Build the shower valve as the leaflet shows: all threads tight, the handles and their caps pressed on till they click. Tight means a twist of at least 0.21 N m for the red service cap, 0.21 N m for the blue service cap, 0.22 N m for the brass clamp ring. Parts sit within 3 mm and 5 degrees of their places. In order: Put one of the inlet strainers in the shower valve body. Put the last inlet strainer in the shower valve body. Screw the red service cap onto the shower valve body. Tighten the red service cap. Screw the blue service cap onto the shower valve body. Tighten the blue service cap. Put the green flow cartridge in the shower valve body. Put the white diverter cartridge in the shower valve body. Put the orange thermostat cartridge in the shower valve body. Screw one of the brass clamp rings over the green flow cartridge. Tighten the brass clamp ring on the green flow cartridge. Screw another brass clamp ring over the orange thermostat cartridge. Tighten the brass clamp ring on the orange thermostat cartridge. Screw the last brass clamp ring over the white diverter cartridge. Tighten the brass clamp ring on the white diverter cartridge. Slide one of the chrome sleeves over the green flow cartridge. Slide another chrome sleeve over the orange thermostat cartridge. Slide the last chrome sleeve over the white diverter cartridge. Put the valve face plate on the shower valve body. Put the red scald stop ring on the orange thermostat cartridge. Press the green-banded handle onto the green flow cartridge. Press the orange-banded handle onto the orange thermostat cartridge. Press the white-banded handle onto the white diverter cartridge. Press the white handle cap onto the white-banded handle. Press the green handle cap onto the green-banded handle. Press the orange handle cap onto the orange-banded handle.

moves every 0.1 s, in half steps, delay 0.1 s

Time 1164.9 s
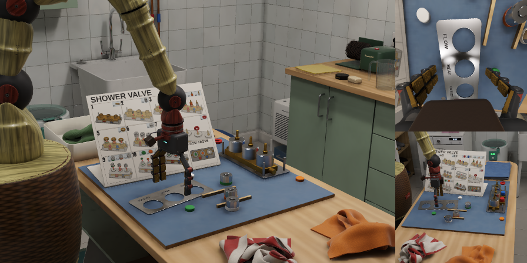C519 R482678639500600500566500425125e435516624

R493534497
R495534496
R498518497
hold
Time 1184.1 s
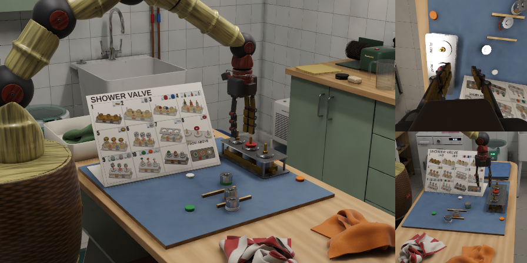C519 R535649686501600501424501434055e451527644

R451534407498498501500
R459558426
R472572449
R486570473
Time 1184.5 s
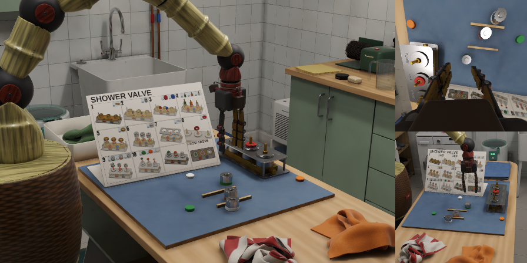C519 R525656668501600501425501434055e447521635

R495552489498500501500
R498526497
hold
R496494498
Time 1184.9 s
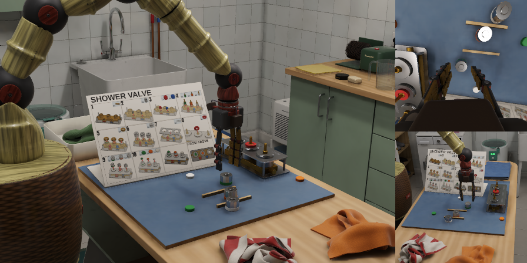C519 R524668664500600500425500434055e451526636

hold
hold
hold
R500498500
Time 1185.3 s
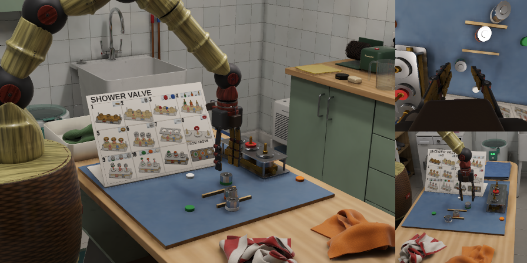C519 R523668664500600500425500434055e451526636

hold
hold
R499496498
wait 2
R497514499
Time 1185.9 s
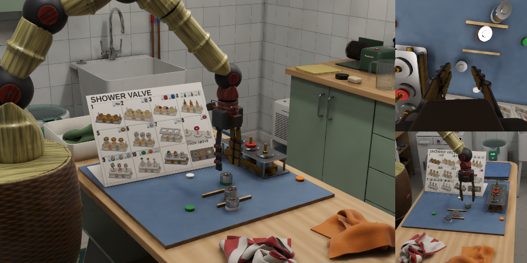C519 R524668664500600500425500434055e451526636

R497532499
R497544499
R502538499
R499526498
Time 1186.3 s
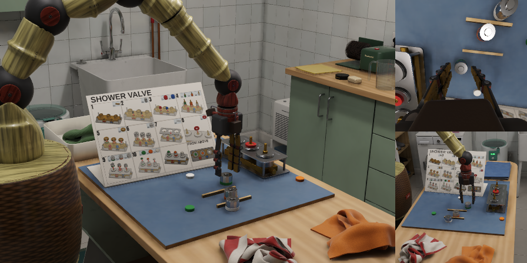C519 R523674665500600500425500434055e453530637

R498514497
hold
hold
R497496499500500500473
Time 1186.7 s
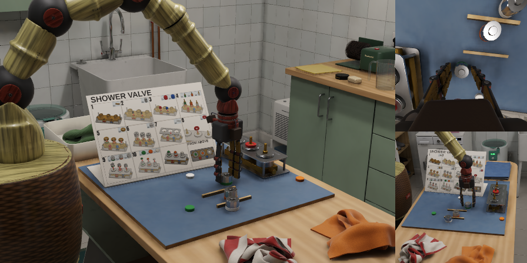C519 R524678664500600500425500434055e455533637

hold
R499498498
hold
hold
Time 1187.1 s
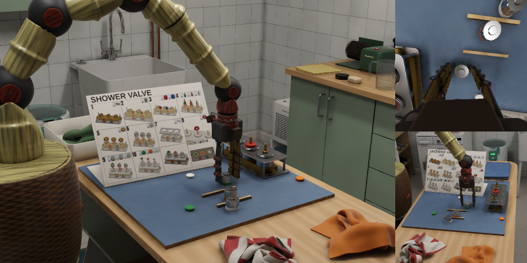C519 R523678665500600500425500434054e455533637

hold
hold
hold
hold
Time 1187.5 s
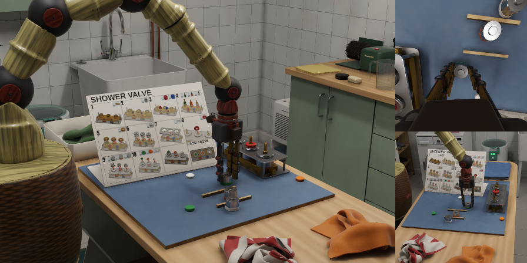C519 R523678664500600500425500434039e455533637

hold
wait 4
R496496498
hold
hold
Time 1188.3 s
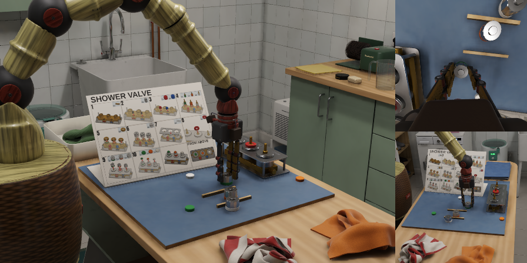C519 R523678664500600500425500434038e455533637

hold
R499474498
R499450498
R503420501502498499500
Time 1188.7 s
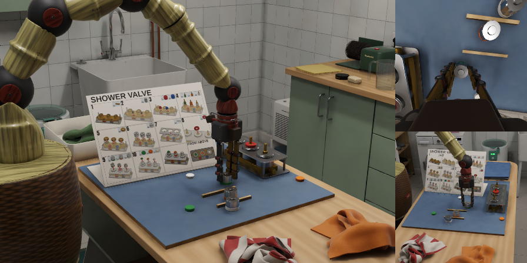C519 R523677664500600500425500434038e454532637

R505406504
R522396514500498500500
R534402525499496503500
R554420540
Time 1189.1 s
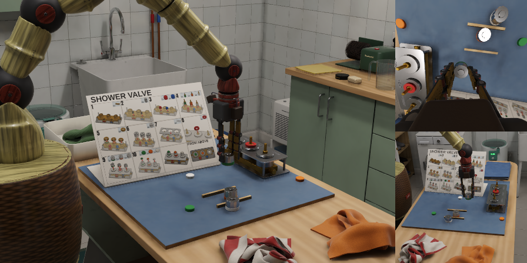C519 R525659666501600500426501433038e448522635

R571440551498498501500
R581466558500498500500
R585486563502496499500
R582500560
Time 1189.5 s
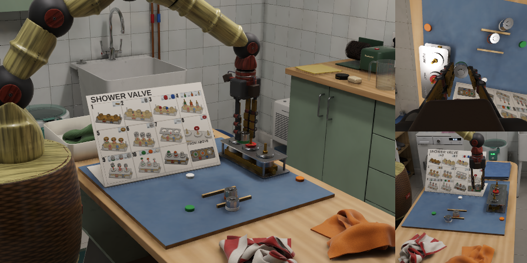C519 R539646676499600500427499431038e454527639

R575506553501498497500
R552514537
R529520521
R510512508
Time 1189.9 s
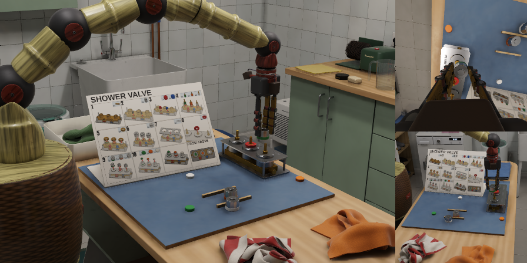C519 R555648688499600499429499430038e464543646

hold
hold
hold
hold
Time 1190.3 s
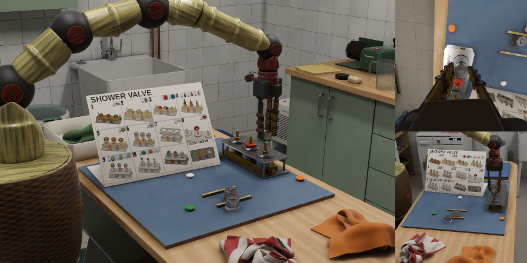C519 R556650689500600500429500430038e465545647

hold
R501498497
hold
hold
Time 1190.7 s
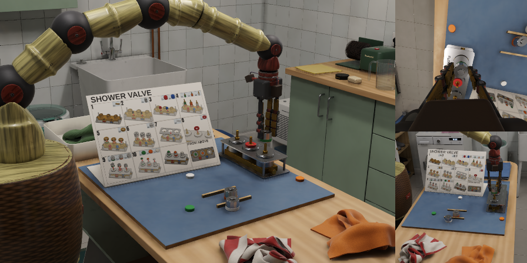C519 R557650689500600500429500430038e465545647

hold
R496498498
R497504499
R497506499
R497506499
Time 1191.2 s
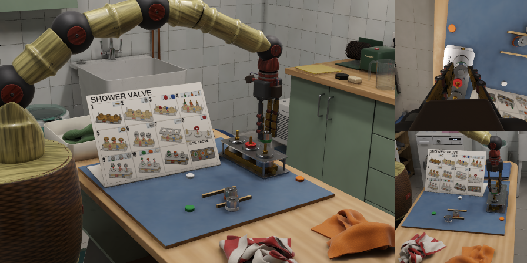C519 R557651689500600500429500430038e465546647

R496504498
R496506498
R498506497
R498508497
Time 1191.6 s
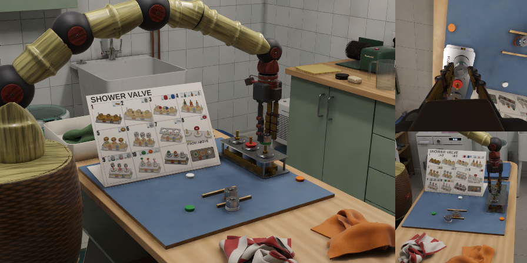C519 R557653689500600500429500430038e465546648

R499496498
R497490499
hold
R496494498
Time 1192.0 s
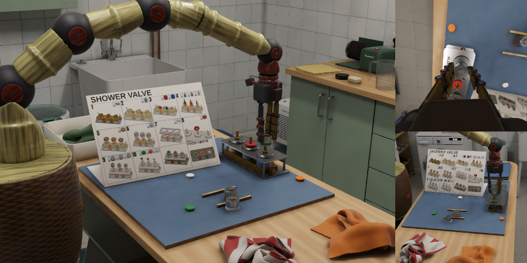C519 R557654689500600500429500430038e466547648

hold
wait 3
R499492498
hold
hold
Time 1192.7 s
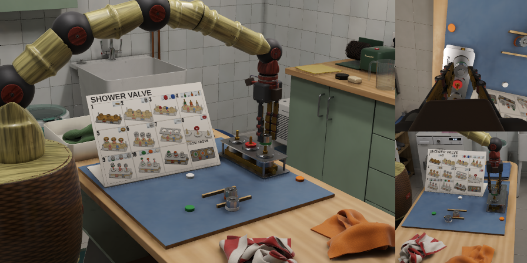C519 R557653689500600500429500430038e466547648

R496498498
R496500498
R498502497
R498504497
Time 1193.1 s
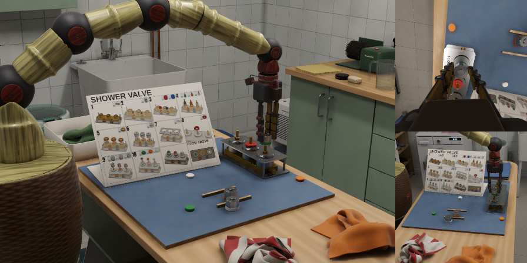C519 R557653690500600500429500430038e466547648

R496508498
R497508499
R497506499
R496506498
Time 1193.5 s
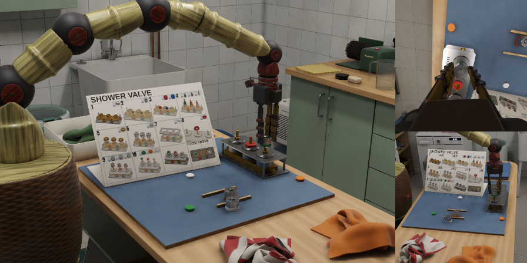C519 R557655689500600500429500430038e466548648

R496506498
R497506499
R497506499
R497506499
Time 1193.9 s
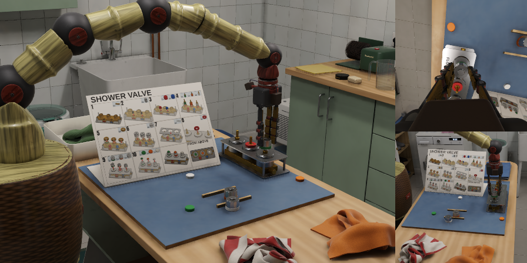C519 R557657689500600500429500430038e466548648

R497506499
R496506498
R496504498
hold
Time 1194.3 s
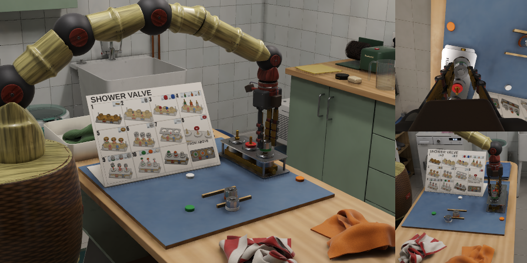C519 R557659689500600500429500430038e467549648

hold
R497506499
R497510499
R497514499
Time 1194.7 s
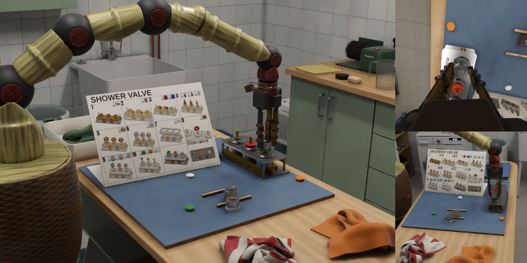C519 R557659689500600500429500430038e467550648

R497520499
R496522498
hold
R497514499
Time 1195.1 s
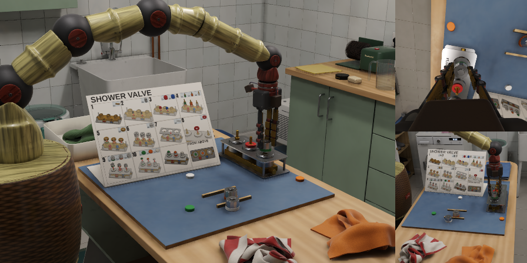C519 R557659689500600500429500430038e467551648

R497504499
R497498499
R497492499
hold
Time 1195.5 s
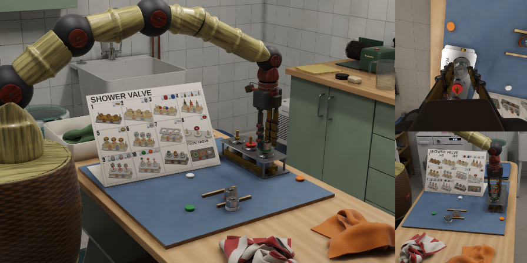C519 R557659689500600500429500430038e467551648

hold
R496494498
hold
hold
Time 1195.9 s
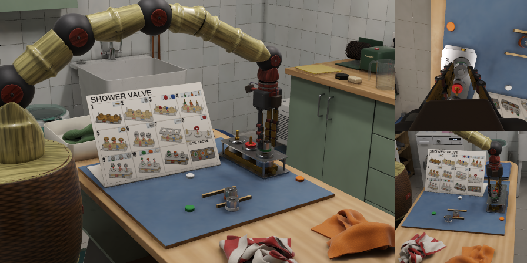C519 R557659689500600500429500430038e467550648

hold
R496496498
hold
hold
hold
R496496498500500500510
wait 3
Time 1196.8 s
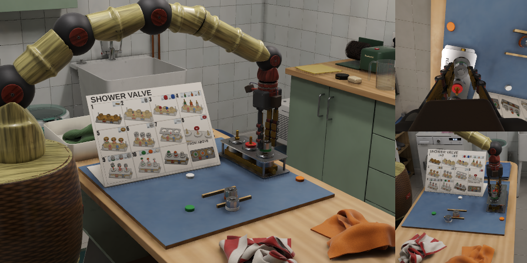C519 R557659689500600500429500430038e466549648

hold
hold
hold
hold
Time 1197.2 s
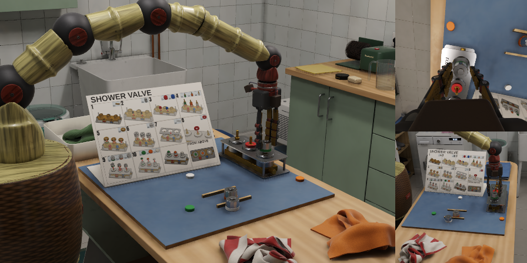C519 R556659689500600500429500430048e466549648

R498492497
R498470497
R494448492500500500507
R479438466
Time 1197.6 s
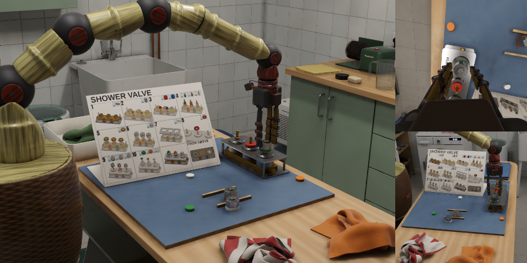C519 R556656689500600500429500430048e466548648

R461446437
R449462411501502502500
R444480400501504502500
R441492397
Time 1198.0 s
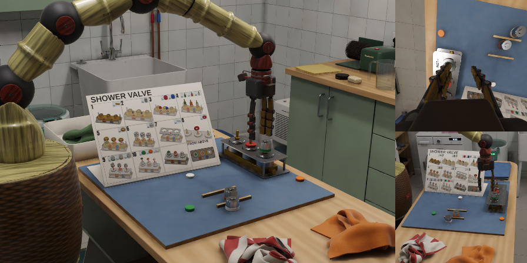C519 R548647676500600500428500430055e459534641

R443498399498502501500
R443504399498502501500
R441512400498502501500
R443526403498504501500
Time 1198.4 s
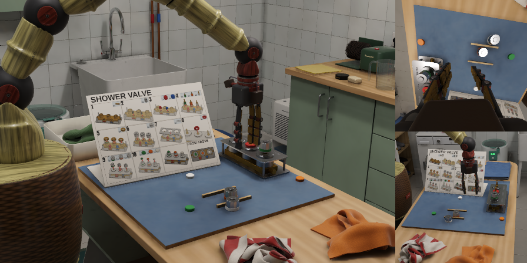C519 R537647654501600501427501432055e451522630

R447544413
R458566432
R473576453498502501500
R485570474
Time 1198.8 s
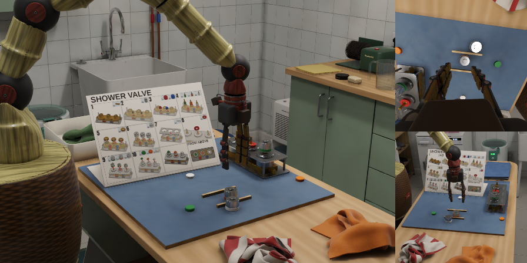C519 R527658638500600500426500433055e448519622

R492550491
R494522499
hold
hold
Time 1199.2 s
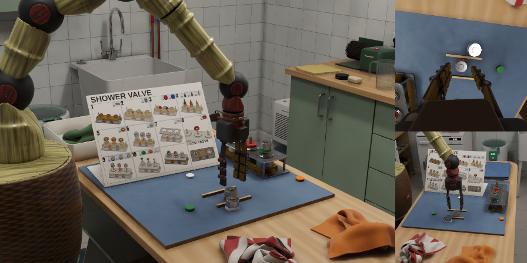C519 R526668636500600500425500434055e452524621

R497496499
hold
hold
R498496501
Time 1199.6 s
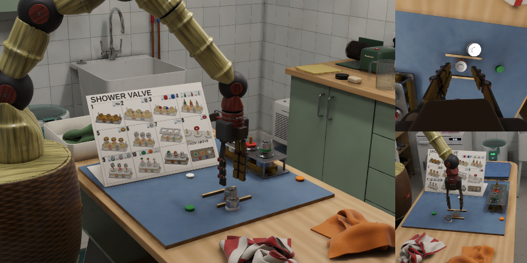C519 R526668636500600500425500434055e452524621

hold
hold
hold
R498514501
R498532501
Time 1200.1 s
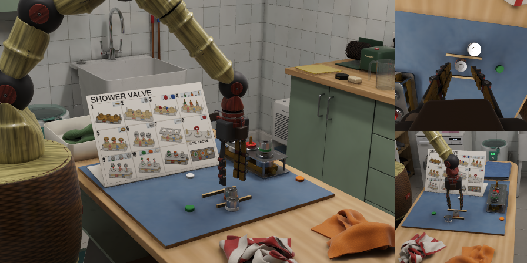C519 R526668636500600500425500434055e452524621

R497544502
R500538500
R497526499
R497512499
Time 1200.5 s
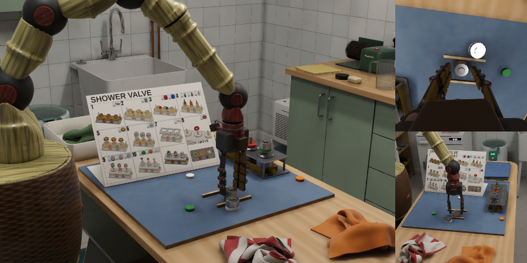C519 R526677636500600500425499434055e455529622

R497502499
hold
R497498499
R497498499500500500473
hold
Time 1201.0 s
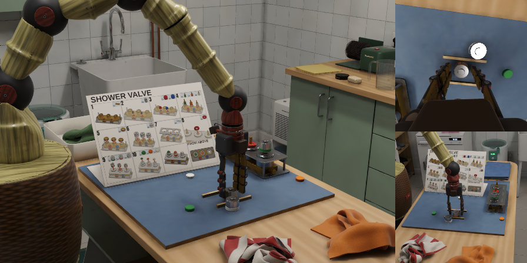C519 R526678636500600500425500434055e456530622

hold
hold
hold
hold
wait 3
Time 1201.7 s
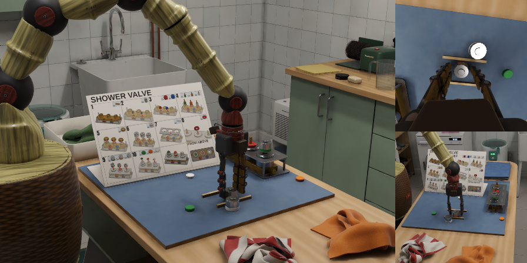C519 R526678636500600500425500434051e456530622

hold
hold
hold
hold
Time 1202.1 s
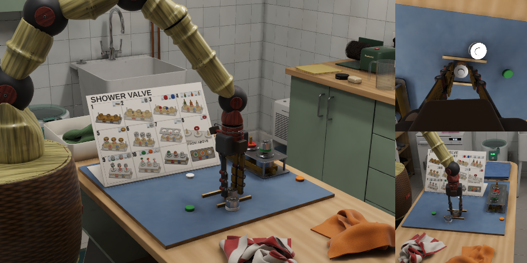C519 R526678636500600500425500434039e456530622

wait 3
R497496499
hold
hold
R497474499
R497448502
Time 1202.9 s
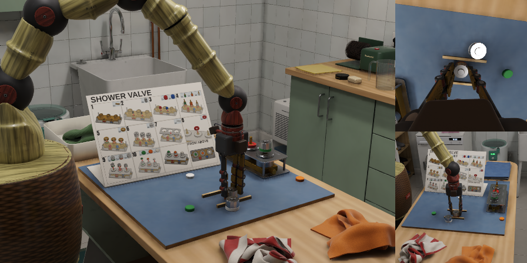C519 R526678636500600500425500434038e456530622

R500416510
R503400522500502500500
R512398543
R517410564
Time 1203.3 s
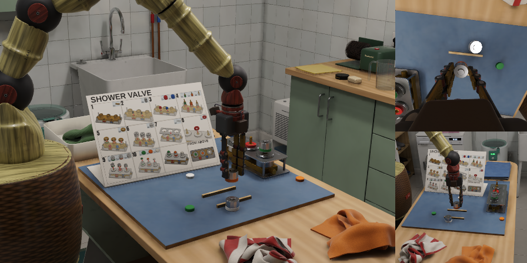C519 R526661639501600500425501434038e450521622

R524428585
R527446600501500502500
R528466607
R529476609
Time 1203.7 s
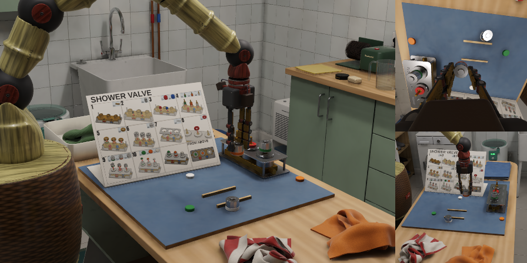C519 R531648655500600499425499434038e448519629

R529486609502502499500
R530492608
R530498608
R530500608
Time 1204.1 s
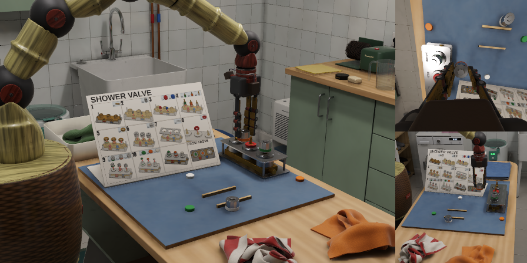C519 R538646681499600499424499435038e452526640

R528502604
R527506596
R519514570
R511518541
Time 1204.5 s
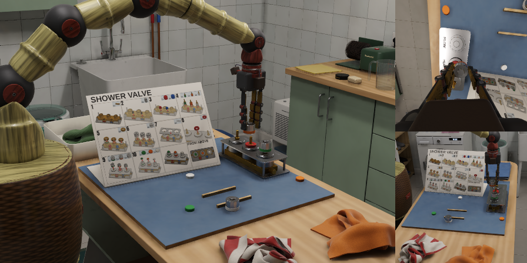C519 R544647703499600499424499435038e458538652

R505510514
hold
R498494494
hold
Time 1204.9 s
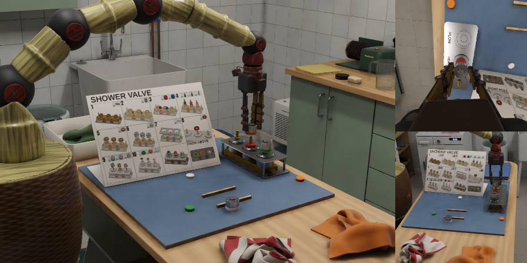C519 R545650706500600500424500435038e459543655

R499498498
hold
R501498497
hold
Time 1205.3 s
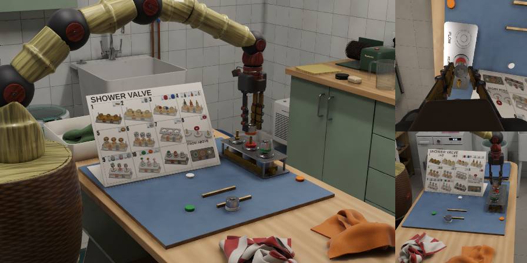C519 R545650706500600500424500435038e459543656

hold
hold
hold
R498500497
R499504496
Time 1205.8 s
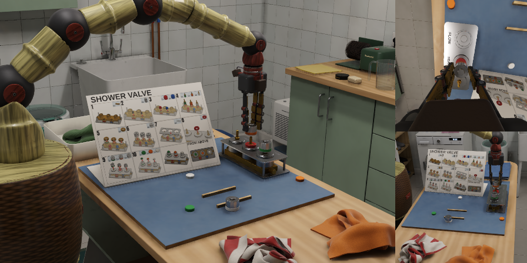C519 R546650706500600500424500435038e459543655

R499506496
R498506497
R498504497
R498504497
